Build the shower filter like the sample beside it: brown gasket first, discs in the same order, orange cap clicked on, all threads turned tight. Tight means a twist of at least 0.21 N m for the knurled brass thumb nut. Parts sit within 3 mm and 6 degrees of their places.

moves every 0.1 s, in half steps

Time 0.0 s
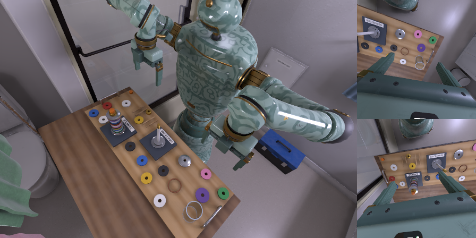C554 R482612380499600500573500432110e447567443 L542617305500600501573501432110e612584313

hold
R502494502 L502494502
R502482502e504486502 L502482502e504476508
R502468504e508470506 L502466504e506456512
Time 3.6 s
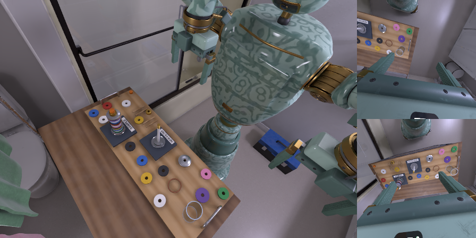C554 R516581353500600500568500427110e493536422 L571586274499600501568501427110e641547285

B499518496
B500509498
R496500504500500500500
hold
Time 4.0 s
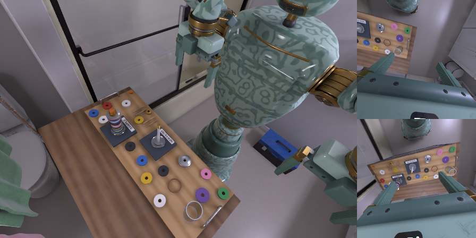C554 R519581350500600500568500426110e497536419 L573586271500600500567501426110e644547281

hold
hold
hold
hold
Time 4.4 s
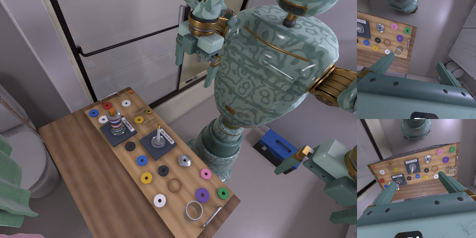C554 R519581350500600500568500426110e497536419 L573586270500600500567501426110e644547281

hold
hold
R504500498498498498500
R508502494496496494500
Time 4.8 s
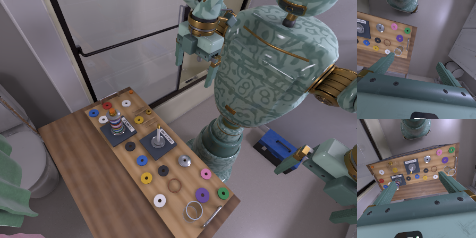C554 R519581350500600499568499427110e496536419 L573586271500600500567501426110e644547281

R514506490494494488500e492512500
R522508484490492480500e488516502
R532508478486490472500e482524504
R540506474480490466500e478532504
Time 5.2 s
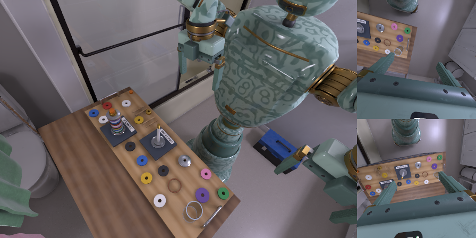C554 R525583345518598491571481433110e494540419 L573586271500600500567501426110e644547281

R544500470476490460500e474540506
R548490464472492452500e472544510
R550478460468496446500e472548510
R548464456464502440500e470558512
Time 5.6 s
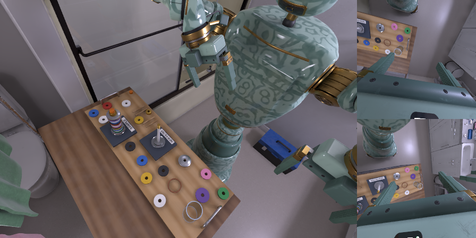C554 R536580337553580473560442444110e488549420 L573586271500600500567501426110e644547281

R538446454462508434500e470564516
R518430452462516430500e472566522
R494416450462526426500e474570524
R462410450464536422500e476574530
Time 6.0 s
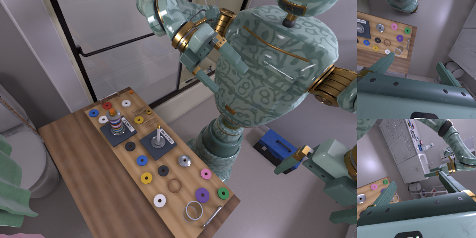C554 R538564326578533446512409460110e482563424 L573586271500600500567501426110e644547281

R426410452468544420500e480574534
R390422457474552420500e484574538
R358444465482558422500e488574542
R330472477490562424500e494574542
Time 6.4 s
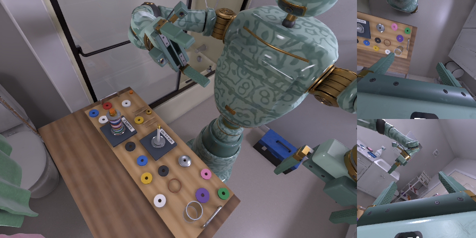C554 R516550318559486421454413481110e479578432 L573586271500600500567501426110e644547281

R310504491498566424500e498568546
R304540507506566428500
R308576521516566432500
R318602537522562434500e508552550
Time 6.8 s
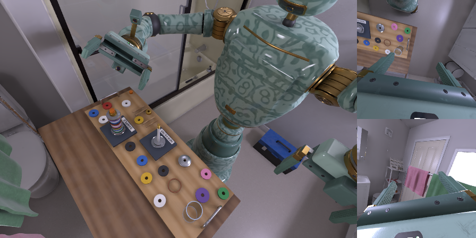C554 R469561320494475403411456516110e479591442 L573586271500600500567501426110e644547281

R340624553528558438500e510548546
R368640565532552444500e512542544
R394644576534546448500e512534542
R416644582536540452500e512528540
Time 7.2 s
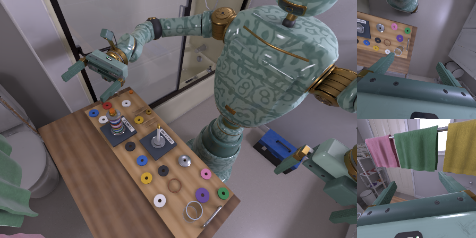C554 R442592334456509411411487543110e481600452 L573586271500600500567501426110e644547281

R442634582536534458500e512522536
R462620580534528462500e512518532
R478606576532522466500e512514528
R488590566528518472500e510510522
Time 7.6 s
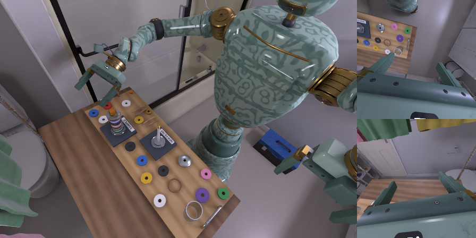C554 R434617351448543427418498557110e484604460 L573586271500600500567501426110e644547281

R496570554524514478500e508506518
R500552542518510484500e506506516
R502534530512506488500e504504510
R502516518506502494500
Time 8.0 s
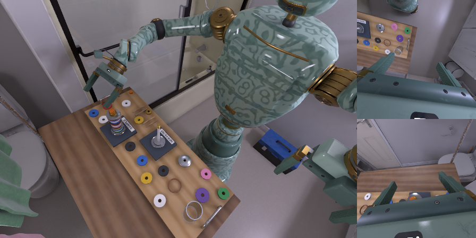C554 R434627359449557436422500562110e485606463 L573586271500600500567501426110e644547281

hold
R500502500502500500500
hold
hold
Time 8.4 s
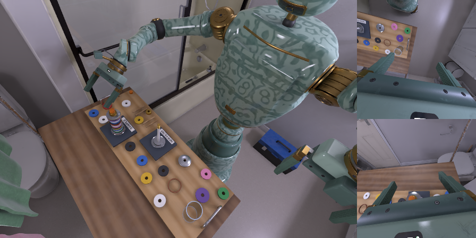C554 R434628359449558436422500562110e486605463 L573586271500600500567501426110e644547281

R502498502
L498502500498504500500
L494510496496512498500
L486522490492522494500
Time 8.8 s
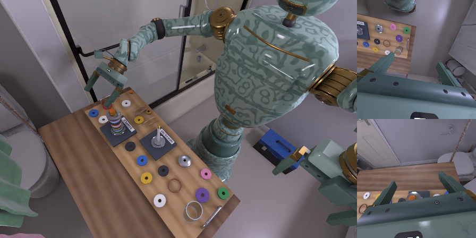C554 R434628360449558436422500562110e486605463 L572588270501600498562498422110e643547281

L478532486486532492500
L470542486484544490500
L462550486482556486500
L454560484478566482500
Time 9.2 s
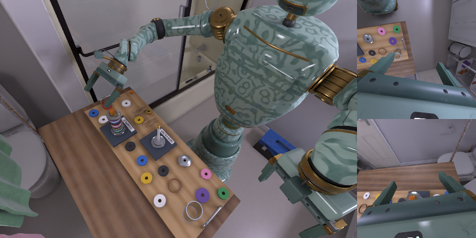C554 R434628360449558436422500562110e486605463 L564599267507598484529482406110e635552279

L446568488478576480500e444536492
L438574494478584478500
L430580502478590478500
L424586512480596476500
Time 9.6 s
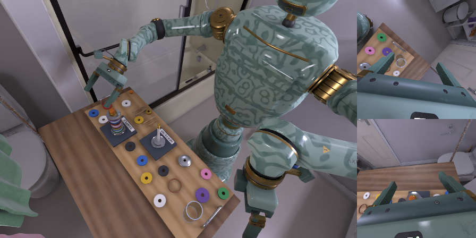C554 R434628360449558436422500562110e485606463 L550616266506593464463468413110e621562277

L420588524480600474500
L418588538478602474500e444588506
L420584550478598476500e450596512
L422582560478596476500e452600520
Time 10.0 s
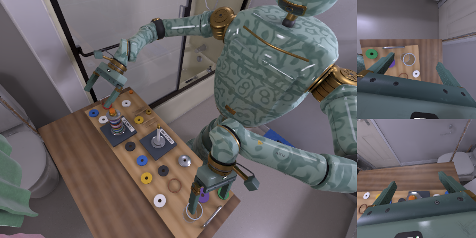C554 R434628360449558436422500562110e486605463 L532635275490586451409472469110e608581278

L426576570478590478500e460598526
L434568576478584482500e468598530
L442556576478578486500e476592534
L452546572478568488500e484586536
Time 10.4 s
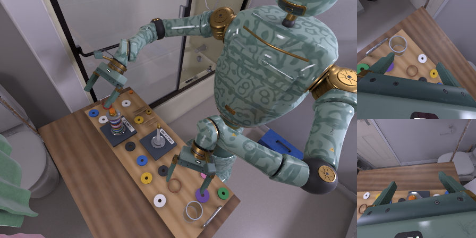C554 R434628360449558436422500562110e485606463 L518649291470581449406485532110e600602285

L462536568478558490500e490578536
L470530560480548494500e494568534
L476522550484540496500e498556532
L482516540486532496500e500544528
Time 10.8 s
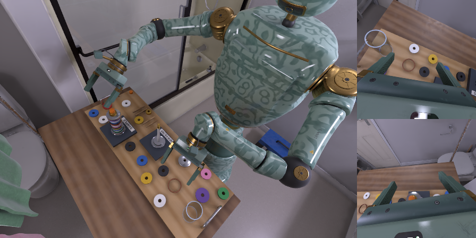C554 R434628360449558436422500562110e485606463 L512655304456576451422496563110e599617293

L488510530488522498500e500532522
L494506520492512498500e500520514
L498502510498506500500e500510506
hold
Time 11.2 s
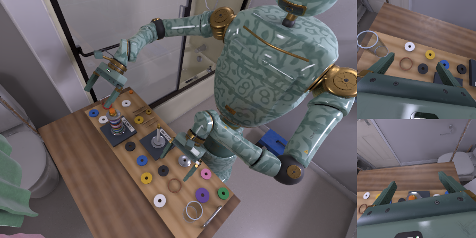C554 R434628360449558436422500562110e486606463 L511656307453574451428500570110e599621296

L502498498500500500500
hold
L500500500
L500502500500502500463
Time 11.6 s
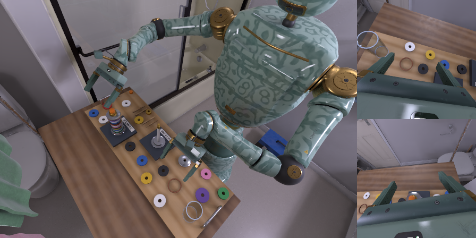C554 R434628360449558436422500562110e485606463 L511656307453574451428500570110e599621296

L502508498500506500500
L504518494500514500500
L504530490500524500500
L504538486502530500500
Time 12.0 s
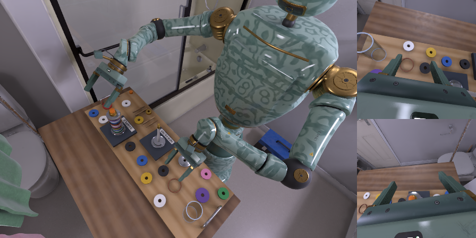C554 R434628360449558436422500562110e485606463 L511660306448573457436500577073e603621293

L506544484502532498500
L506546484500534498500
L506546486502536500500
L506544486502536500500
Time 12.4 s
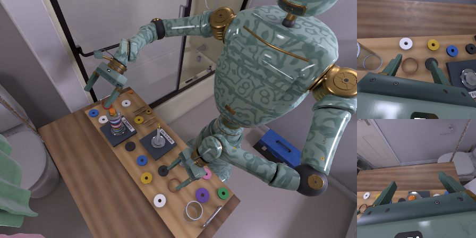C554 R434628360449558436422500562110e486606463 L512670303439574472458500591073e611620288

L506540486502534498500
L506532490500526500500
L506522494500518500500
L504510498
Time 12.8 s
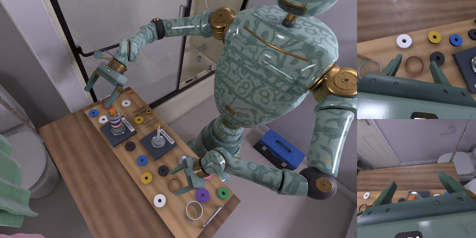C554 R434628360449558436422500562110e486606463 L513678300435574485478501598073e615618285

L502502498502504500500
hold
L500500500500500500500
hold
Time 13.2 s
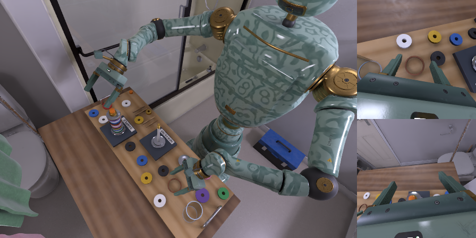C554 R434628360449558436422500562110e485606463 L513678300434574486479500598073e616618285

hold
L500510502
L500520502
L500524502
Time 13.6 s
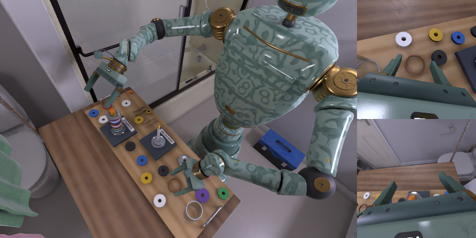C554 R434628360449558436422500562110e485606463 L513681300435574486479500598073e615619286

L500522500
hold
L502504500
hold
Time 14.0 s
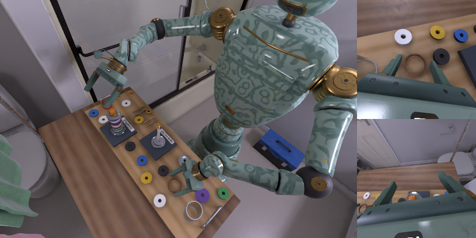C554 R434628360449558436422500562110e485606463 L513684300435574486479500598073e615620287

hold
R500498500500500500460 L500498500500500500478
R500498500500500500460
R502500500500500500460
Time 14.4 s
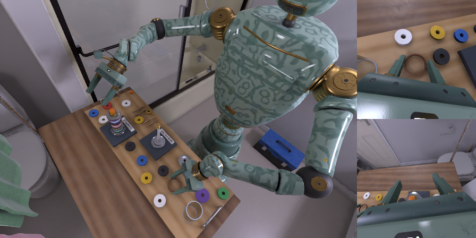C554 R434628360449558436422500562070e485605463 L513684300435574486479500598057e615620287

R502500500500500500482
hold
L500498502500500500493
L502498502500500500504
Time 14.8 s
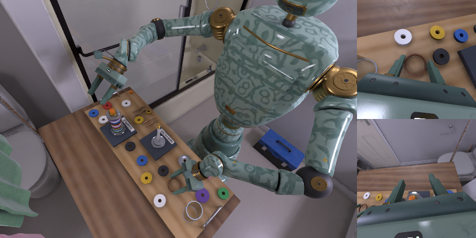C554 R434628360449558436422500562063e485606463 L513684300435574486479500598057e615620287

hold
R500500502 L500498500
R502506510 L500488502
R504514520 L502472508
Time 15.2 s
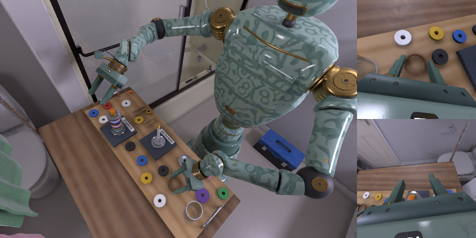C554 R434628360449558436422500562063e486606464 L513683300435574486479500598057e615620287

R508528538500500498500 L502448518
R510542554502500496500 L498428530
R512556568506500496500 L488416544
R516564574508500494500 L480414556
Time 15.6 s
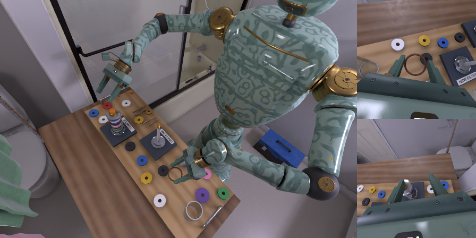C554 R436639373450561438422500563063e489604474 L511666308435574486479500598057e614615284

R518568574512500490500 L474420564
R522572572516498488500 L470424568
R524576568518498486500 L468428572
R526580564520500484500 L468432576
